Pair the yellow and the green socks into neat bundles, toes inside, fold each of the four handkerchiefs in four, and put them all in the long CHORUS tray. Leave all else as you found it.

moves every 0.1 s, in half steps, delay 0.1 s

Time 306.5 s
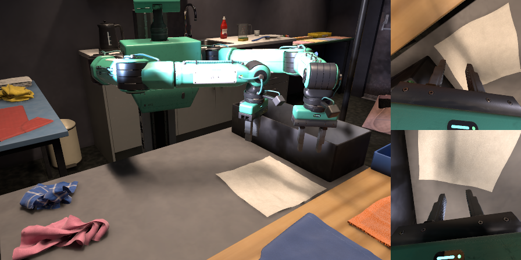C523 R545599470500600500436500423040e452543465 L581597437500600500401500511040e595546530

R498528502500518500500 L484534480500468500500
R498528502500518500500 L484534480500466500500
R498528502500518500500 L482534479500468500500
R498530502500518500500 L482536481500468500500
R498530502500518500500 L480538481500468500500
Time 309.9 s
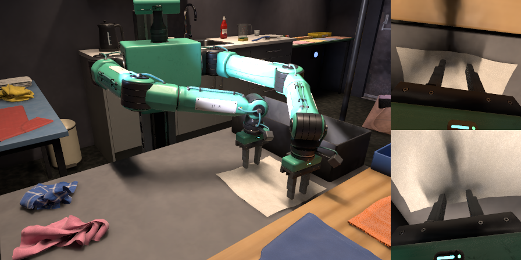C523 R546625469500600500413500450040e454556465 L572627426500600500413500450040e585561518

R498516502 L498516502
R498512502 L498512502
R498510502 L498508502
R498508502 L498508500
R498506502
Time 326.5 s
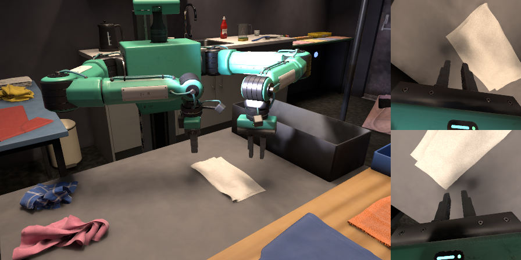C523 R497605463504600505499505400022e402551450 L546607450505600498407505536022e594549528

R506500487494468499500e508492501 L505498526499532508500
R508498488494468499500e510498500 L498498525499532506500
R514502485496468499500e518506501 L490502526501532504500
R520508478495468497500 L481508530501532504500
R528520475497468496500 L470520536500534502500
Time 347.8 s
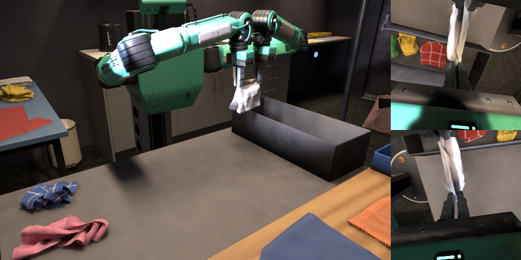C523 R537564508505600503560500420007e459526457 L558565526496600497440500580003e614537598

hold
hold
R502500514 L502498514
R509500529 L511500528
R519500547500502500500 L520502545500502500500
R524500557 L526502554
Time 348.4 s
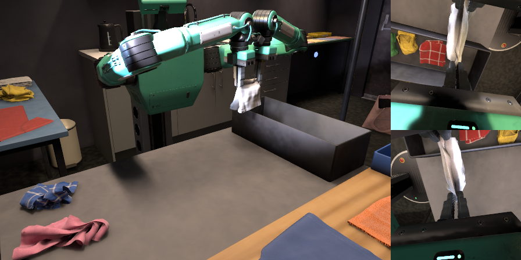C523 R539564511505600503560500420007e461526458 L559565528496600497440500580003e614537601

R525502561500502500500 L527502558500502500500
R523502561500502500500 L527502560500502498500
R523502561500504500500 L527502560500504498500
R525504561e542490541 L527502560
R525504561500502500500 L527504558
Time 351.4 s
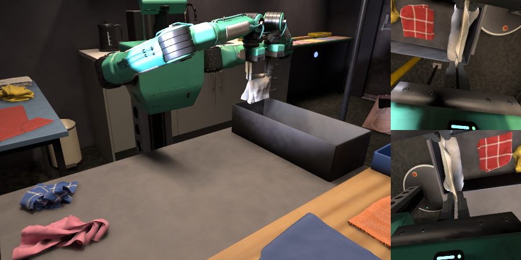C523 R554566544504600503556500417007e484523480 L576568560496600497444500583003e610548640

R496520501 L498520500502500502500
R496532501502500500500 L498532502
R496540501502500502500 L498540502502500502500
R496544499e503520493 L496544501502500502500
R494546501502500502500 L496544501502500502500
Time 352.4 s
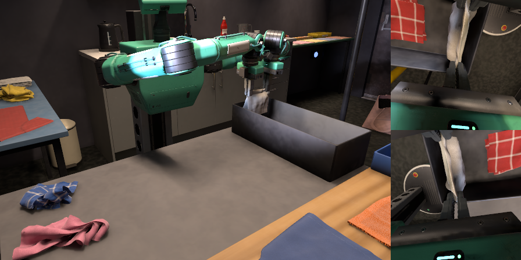C523 R554586545501600508556507417007e486535476 L575587561491600503445493583003e609554645

R488542512511500506500 L490542514511502506500
R488542514512500508500 L488542514511502506500
R490542510512500508500e506536499 L490542512511500506500e502500502
R494542503512498508500 L496540503511500506500
R501538494509498506500 L503538493509500506500
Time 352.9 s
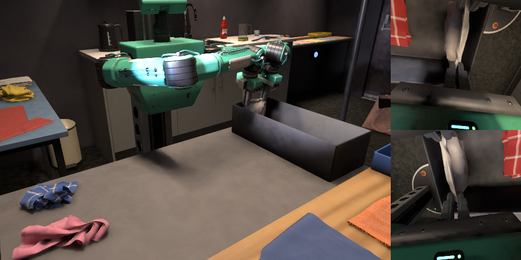C523 R552597548494598518555519419007e486545475 L573599564485598513446481582003e609555644

R509534482509500506500 L509534482509500506500
R516526475507500505500 L516528475509500505500
R519524470507500505500 L519524470507502505500
R517524471507500503500 L519522470507502505500
R517524471507500503500 L517524473505500503500
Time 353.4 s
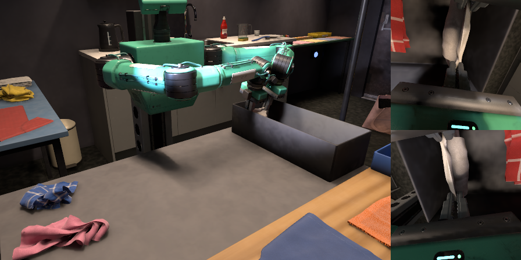C523 R555606542489596526554528421007e486554473 L577607558480596521448471581003e612556635

R517526471505500503500 L517526473505500503500
R517528473505500503500 L517526473505500503500
R516530475505500503500e505516505 L517528473505500503500
R516528473e505516505 L517528473504500501500e507510470
R516528473e505518507 L516530475e507508470
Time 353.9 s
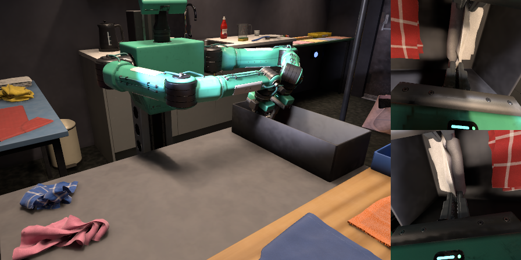C523 R560612535486594531554533422007e486558474 L581614552477594525449466579003e614559628

R516530473e505520507 L516530475e505504473
R516534473500500500500e508518509 L516532475
R516526475e503518508 L516526475
R513522479e503516508 L512522478
R507516484 L509514484
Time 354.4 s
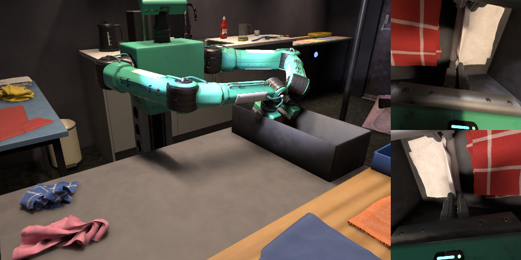C523 R565621528485594531553534423007e487563475 L586622545476594526449465579003e615561621

R506512489 L506512489
hold
hold
R496498501
hold
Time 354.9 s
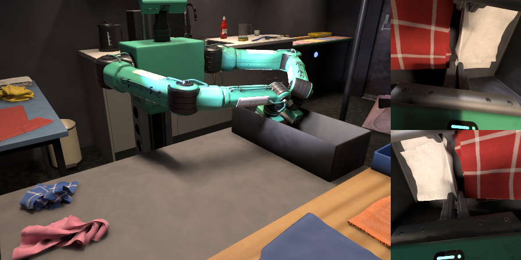C523 R566623526485594531553534423007e488564476 L587625542476594526449465579003e615561619

R498498498500500500517 L498498500498500500519
hold
L498498500500500500500
hold
hold
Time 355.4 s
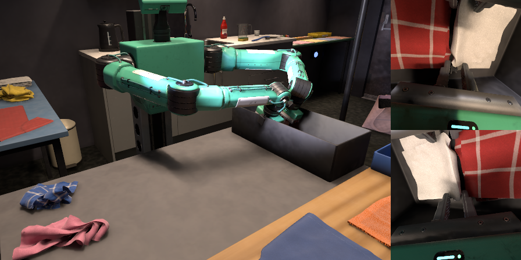C523 R566623525485594531553534423024e488564476 L588625542476594525449466579022e615561619

hold
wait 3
R501488496 L503486493
R506476489500498498500 L510474486500500498500
R510460486495498497500 L511458484495500495500
R508446486493498495500 L508446486491500494500
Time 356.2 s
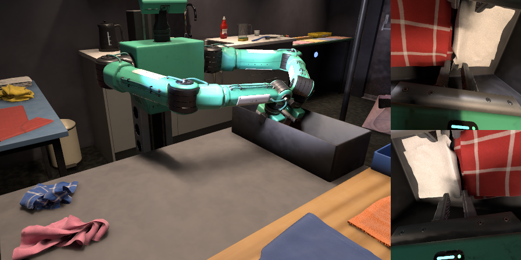C523 R567620524486594531554534423024e488563476 L589622540477594525449466579022e615561618

R505438491488500492500 L505436491488500492500
R501436494488502492500e498450498 L503434493488500492500e497490505
R500436498486502490500e502468500 L500436498488498490500e499482514
R500436498486500490500e496446501 L498436500486498490500
R496436501486500490500e496444501 L496434503486500490500e496478521
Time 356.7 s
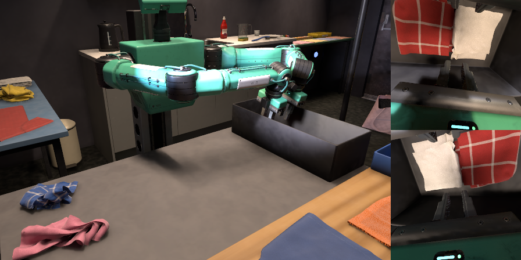C523 R569605522492598521556521420024e487553475 L590606538484598515446479581022e615557621

R496434501486502490500e494442503 L494436503486500492500
R496434503488500492500 L494434503488500492500
R496438503490500492500 L494438503490498492500
R496436503491500494500 L497434505490498492500
R494436503491502494500 L495436505491500494500
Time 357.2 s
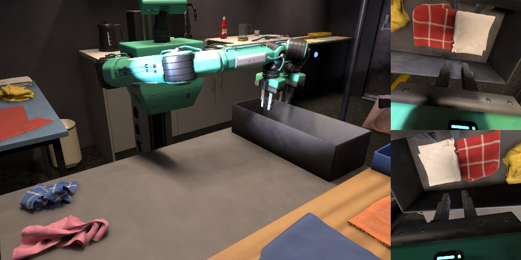C523 R568587522501600509556507418024e485537475 L590588539492600503444493583022e614551626

R495442505491500494500 L495440505491500495500
R496450503493500495500 L494450503493500495500
R496462501495500497500e499472508 L496462501495500497500
R496472501 L496472501497500496500
R496484501498500498500
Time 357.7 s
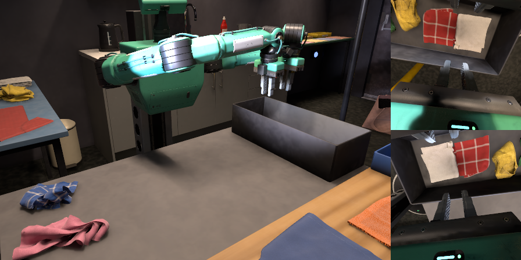C523 R568576523504600503556501417024e484530477 L590577539495600498444499583022e614549627

hold
L498498500
hold
hold
B497501492
B493503478
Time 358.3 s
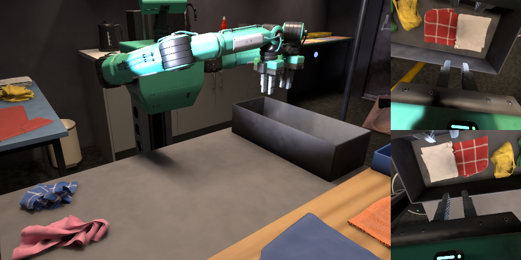C523 R568575523504600503556500417024e484529477 L589576539496600497444500583022e614548627

B488505461
B484507448
B481509437
B479510430
B478511425
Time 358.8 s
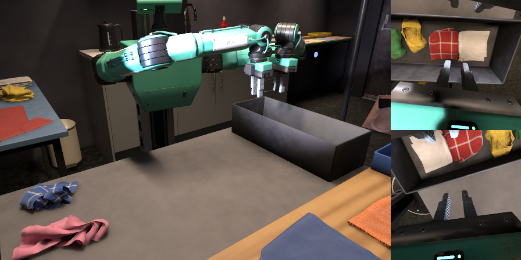C523 R554575513505600502541500409024e467529481 L578576525496600498459500591022e617548610

B478511426
B479510430
B481508439
B485507451
B489505465
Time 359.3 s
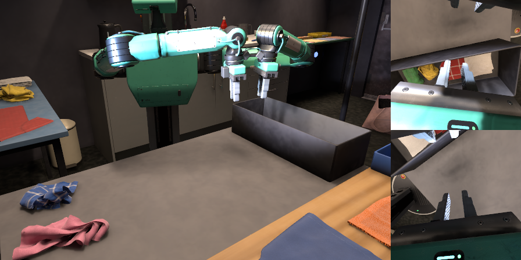C523 R532575503505600501518500402024e439529493 L558576508495600499483500598022e616548580

B495502481
hold
hold
hold
hold
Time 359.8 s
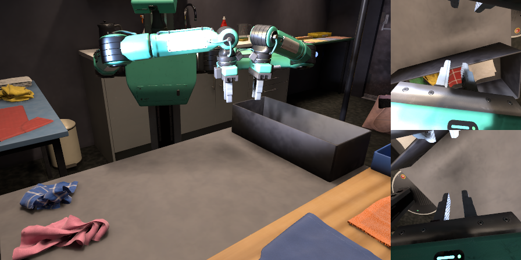C523 R527575501505600501513500401024e432529497 L554576505495600499487500599022e615548572

hold
hold
R496498499500500500526
R482498491500496500500
R466498482500490500500
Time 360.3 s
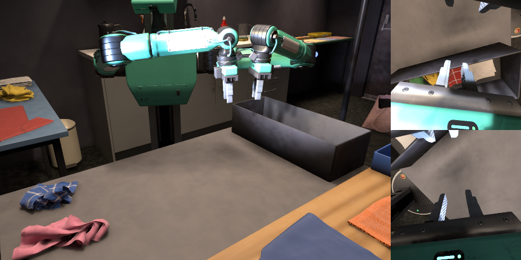C523 R527575501505600501514500401048e432529497 L554576506495600499487500599022e615548573

R448500469498484500500
R434500459498480502500
R429502454498478502500e439510478
R429502454500476502500e438510481
R429504456500476502500e438506485
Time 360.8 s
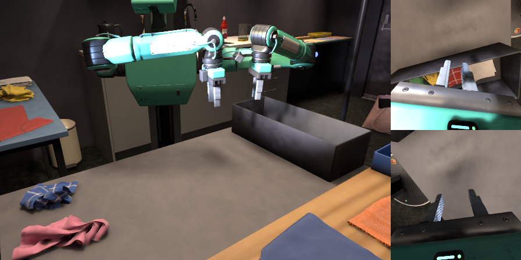C523 R512575491504600500529499404050e419531492 L554576506495600499487500599022e615548573

R429504456498478502500e439510486
R429504456498480502500e441512488
R427506456498478502500e441516488
R427506456498478502500e442510492
R430506458498478502500
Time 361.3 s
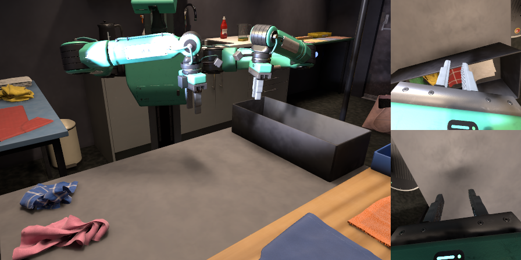C523 R494577479502600500548499412050e403533489 L554576506495600499487500599022e615548573

R430506458498478502500
R430506458500478502500
R428508458500478500500
R426508458498478500500
R424510463498476500500e438510505
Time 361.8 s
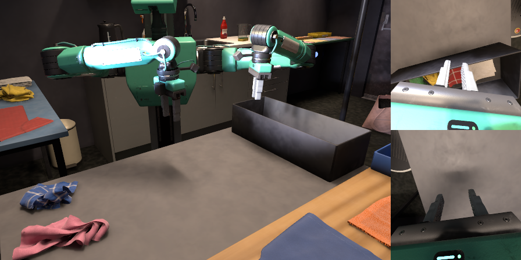C523 R476579468501600500565500424050e387537488 L554576506495600499487500599022e615548573

R425512469500476500500
R424514473500478500500
R422516475500478500500
R421516477500478500500
R419518478500478500500e438514515
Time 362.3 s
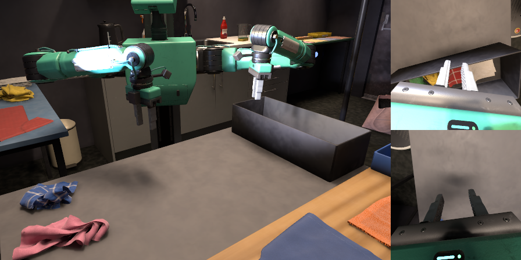C523 R456583460501600500579500439050e371541490 L554576506495600499487500599022e615549573

R419520480500478500500
R420520482498478500500
R422520483498478500500
R422520483500478500500
R422524485500478500500
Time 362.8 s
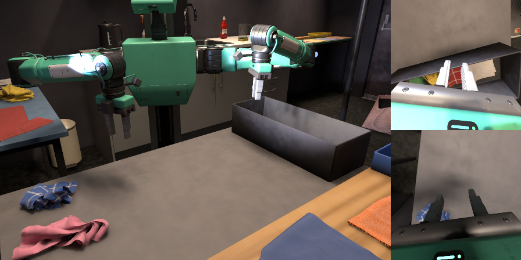C523 R436589455500600500590500456050e354545495 L554576506495600499487500599022e615548573

R422526485500476500500e448514526
R422526485500474500500e448514527
R422526485500472500500e454512526
R426530483500472500500
R428534482498474500500
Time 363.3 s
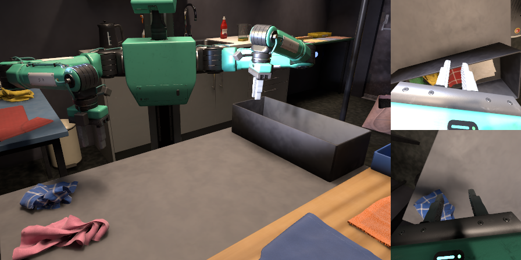C523 R416596451500600500597500478050e340549502 L554576506495600499487500599022e615548573

R430536482498478500500
R428538482500478500500
R430540482500478500500
R432544484500476500500
R443544488498476500500
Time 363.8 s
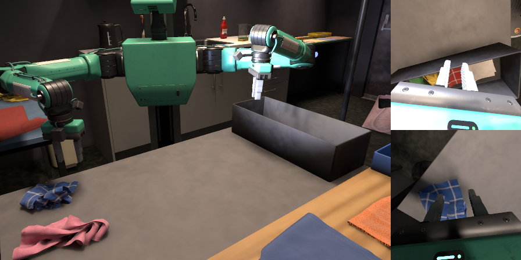C523 R398606446500600500600500499050e330555509 L554576506495600499487500599022e615549573

R454542490498478500500e482512515
R471534495500482500500
R483524497500486500500
R494512501
hold
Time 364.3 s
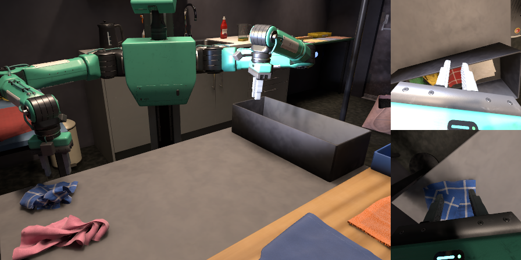C523 R389615444500600500599500515050e326558513 L554576506495600499487500599022e615548573

hold
hold
R502536500
R504568499
R504558499
R502520500
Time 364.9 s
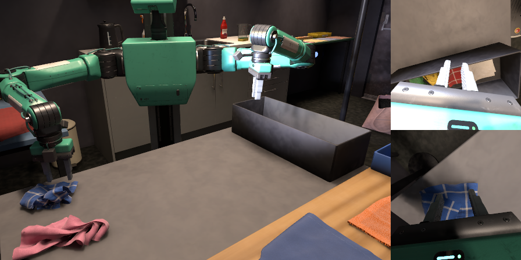C523 R389624444500600501599500515050e327562512 L554576506495600499487500599022e615548573

hold
hold
hold
hold
R498506502
R498512502
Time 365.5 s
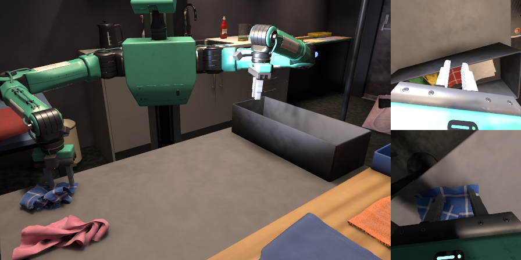C523 R389625443500600500599500515050e327562512 L554576506495600499487500599022e615548573

R500516502
R500512500
R500510502
hold
R500506502
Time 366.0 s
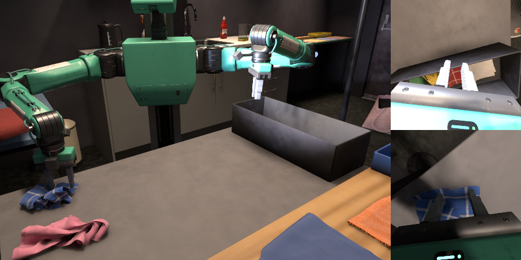C523 R389627443500600500599501515050e327563512 L554576506495600499487500599022e615548573

hold
R500504502
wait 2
R505502505500502498500
R516502511500504498500
R532502519500508498500
R547502524500512500500
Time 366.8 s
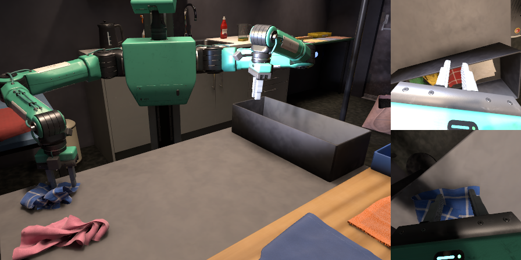C523 R391627444500600500599500513050e327563512 L554576506495600499487500599022e615548573

R556502527500514500500
R559500526502514498500
R557500526502516498500
R559502524500516498500
R559502522500514500500
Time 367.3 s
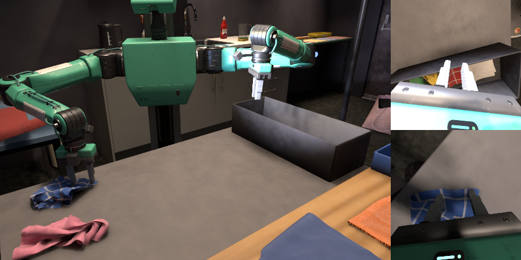C523 R405627450500600500600500500050e332565508 L554576506495600499487500599022e615548573

R558502520502514500500
R558502520502514498500
R560502520500514498500
R560502520500514498500
R560502518500514498500
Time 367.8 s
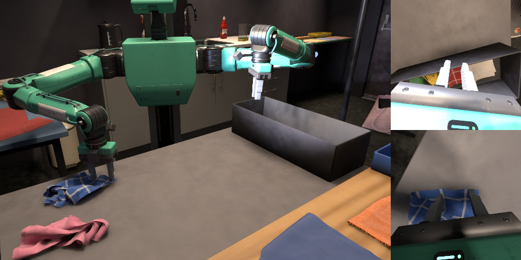C523 R422627455500600500599500486050e342567502 L554576506495600499487500599022e615548573

R560502516500514498500
R561502514500516500500
R561502512502516500500
R561502510502516498500
R561502510500514498500
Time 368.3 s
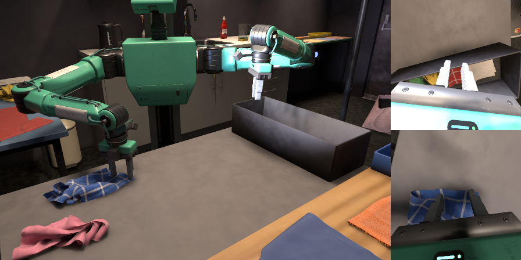C523 R436627457500600500597500475050e351568497 L554576506495600499487500599022e615548573

R560502508500514498500
R562502507500514500500
R562502505500514500500
R562502505500514498500
R560502504500516498500
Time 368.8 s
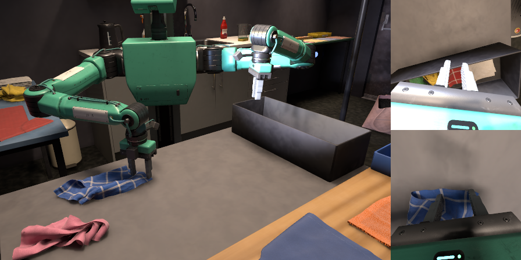C523 R454627458500600500592500461050e366570491 L554576506495600499487500599022e615548573

R560502504500516498500
R562500503500514500500
R562502503500514500500
R561502501500514498500
R559500502500514498500
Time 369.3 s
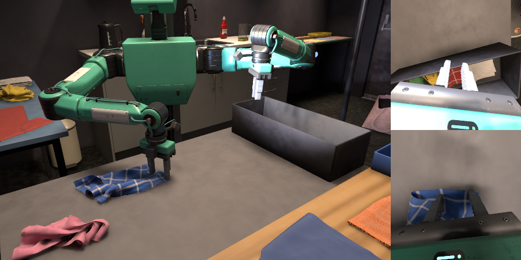C523 R468627459500600500587500451050e378571488 L554576506495600499487500599022e615548573

R559500502500514500500
R561502501500514500500
R561502499500514498500
R561500499500514498500
R559500498500514500500
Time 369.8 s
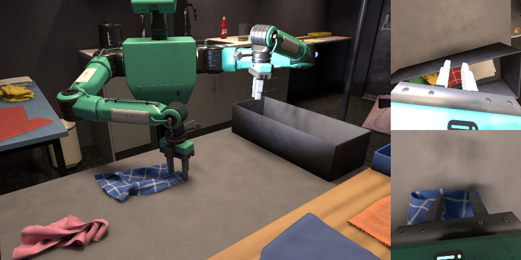C523 R483627458501600500580499440050e393572487 L554576506495600499487500599022e615548573

R560500497500514500500
R560500497500512500500
R560500497500512498500
R558500496498514498500
R556500494498514500500
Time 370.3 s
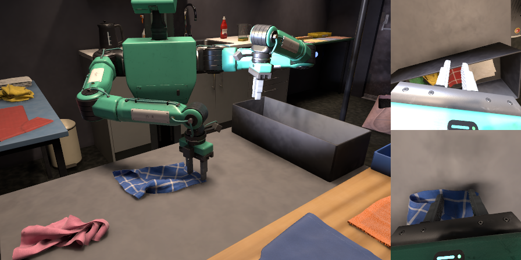C523 R499627457501600500572500431050e409573488 L554576506495600499487500599022e615548573

R552500495500512500500
R542500497500508500500
R528500497500506498500
R516500499500504498500
hold
